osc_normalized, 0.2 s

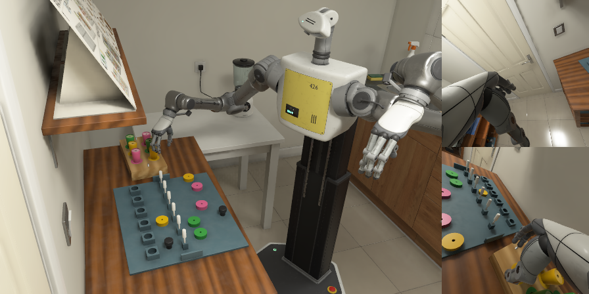R 424 -537 991, 1 0 -100, 98 18 1, 60, tips 12 13 134, 25 89 135, 6 89 135, -11 44 71. L 509 483 1426, 0 0 -100, -100 0 0, 104, tips 9 10 133, 25 -112 135, 7 -113 135, -11 -113 131. Base. Camera 1328 794 1901, -60 -63 -49, -73 68 2

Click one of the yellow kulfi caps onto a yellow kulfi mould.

[-0.070, 0.283, -0.084, -0.003, 0.008, 0.074, -0.16, 0.000, 0.000, 0.000, 0.000, 0.000, 0.000, 0.000, 0.000, 0.000, 0.000, 0.000, 0.000, -0.001, 0.003, -0.001, 0.000, 0.000, 0.000, -1.00, 0.000, 0.000, 0.000, 0.000, 0.000, 0.000, 0.000, 0.000, 0.000, 0.000, 0.000, 0.000, 0.000, 0.000, 0.000]
